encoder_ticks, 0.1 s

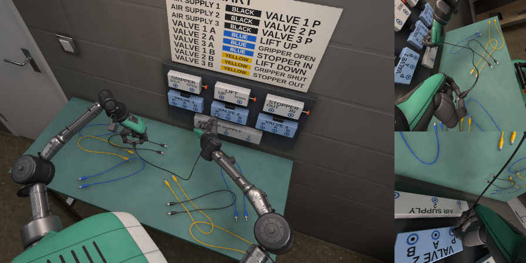R joints 125 29 -112 87 63 -35 -79, 732 -47 230, 100 -1 -1, 0 59 -81, 0, tips 15 41 124, 24 58 125, 6 48 126, -10 42 60, -22 40 55. L joints 112 49 -76 83 108 -96 -19, 528 212 223, -24 20 -95, -46 84 29, 1, tips 19 -35 107, 18 -57 108, 7 -45 63, -10 -43 56, -22 -42 51. Torso joints 178. Base. Camera 52 -222 1104, 56 20 -80, 33 -94 -1
3473,2374,774,3040,2760,1649,1151,0,15,41,124,24,58,125,6,48,126,-10,42,60,-22,40,55,3321,2605,1181,2996,3271,961,1835,1,19,-35,107,18,-57,108,7,-45,63,-10,-43,56,-22,-42,51,178,0,0,2048

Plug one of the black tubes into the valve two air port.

3474,2379,775,3044,2753,1648,1154,0,15,49,122,23,55,124,5,44,124,-10,42,60,-21,40,55,3321,2603,1181,2993,3271,960,1834,0,20,-45,102,20,-48,103,7,-45,63,-10,-43,56,-21,-41,51,178,0,0,2048
